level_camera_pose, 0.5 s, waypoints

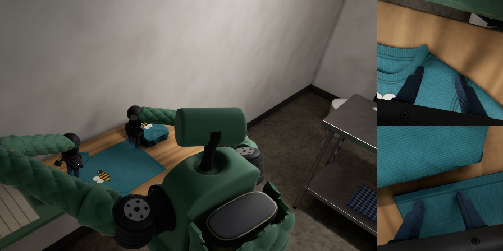R -142 1305 1549, 0 100 0, 72 0 -69, 51. L -409 1305 1265, 0 100 0, -73 0 68, 51. Camera 2153, 8 59 80, 99 -13 0
R465826637500600500572500431051 L398826566500600500427500568051

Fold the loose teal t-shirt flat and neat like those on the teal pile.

R465830637 L398830566
